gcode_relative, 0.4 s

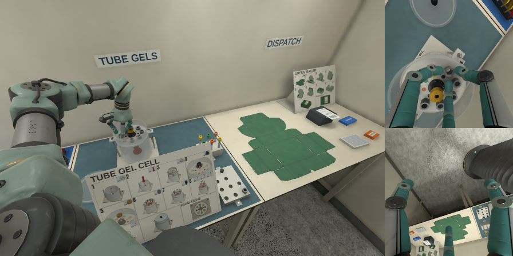R 308 -460 1345, 0 0 -100, 0 100 0, 142, tips 0 -82 147, 71 41 147, -71 41 147. L 393 652 1031, -21 21 -96, -46 84 28, 28, tips 0 22 146, 19 -11 146, -20 -12 147. Base. Head 33 40. Camera 96 46 1549, 64 41 -65, 54 -84 0

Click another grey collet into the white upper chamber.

T2 G91 G1 X0.5 Y0.3 Z3.0 A-2.1 B-1.2 C0.4 S14.0
T2 M100 (thumb) 0.0 -7.1 0.0
T2 M100 (index) -6.4 3.4 0.1
T2 M100 (middle) 8.0 4.7 -0.1
